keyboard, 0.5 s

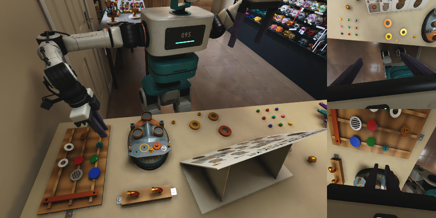R -216 494 366, 20 98 3, -20 1 98, 23. L 340 230 634, 0 100 0, -93 0 -38, 128. Base. Camera 610, 3 70 71, 100 -4 0

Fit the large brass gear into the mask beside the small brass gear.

R> a105 f42 w33 i1 e1 l7
